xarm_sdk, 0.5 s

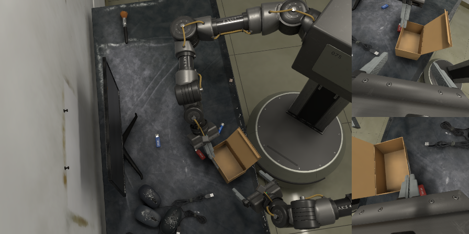R 562 -240 59, 24 59 -77, 93 -38 0, 0. L 579 -64 99, -27 -73 -63, -94 35 0, 110. Camera 959 -65 1445, -30 -25 -92, -60 80 -3
right.set_servo_cartesian([562.0, -239.9, 59.4, -180.0, -39.7, 67.9])
right.set_gripper_position(4)
left.set_servo_cartesian([578.9, -63.5, 98.7, -180.0, -51.1, -110.5])
left.set_gripper_position(850)

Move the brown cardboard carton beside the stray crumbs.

right.set_servo_cartesian([564.8, -222.6, 44.2, -180.2, -40.1, 68.2])
right.set_gripper_position(0)
left.set_servo_cartesian([584.5, -63.2, 63.5, -180.0, -50.0, -111.8])
